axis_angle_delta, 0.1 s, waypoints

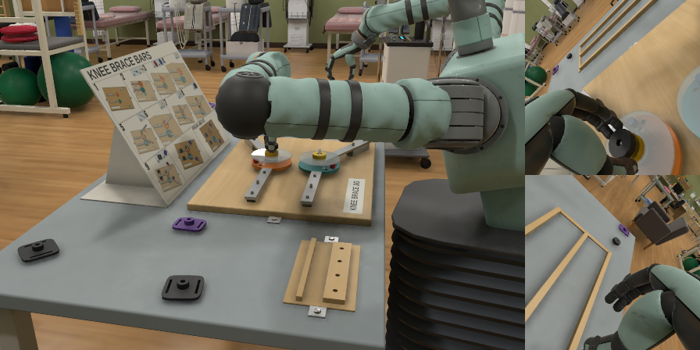R 493 -480 121, 0 0 -100, 100 0 0, 42, tips 13 12 105, 18 67 105, 3 67 105. L 502 33 71, -1 1 -100, -46 89 1, 32, tips 12 -17 104, 20 -62 105, 5 -62 105. Base. Camera 72 1031 432, 38 -85 -37, -91 -41 -1

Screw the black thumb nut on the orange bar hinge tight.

right position: 0.0 0.0 0.0; rotation: -0.24 0.02 -0.97 0.5; gripper: 4.2; thumb: 0.0 0.0 0.0; index: 0.0 -0.1 0.0; middle: 0.0 0.0 0.0
left position: 0.1 -0.1 0.1; rotation: 0.00 -0.01 1.00 34.6; gripper: 3.3; thumb: 0.0 0.0 0.0; index: 0.0 0.1 0.0; middle: 0.0 0.0 0.0
base: 0.1 0.1 0.0
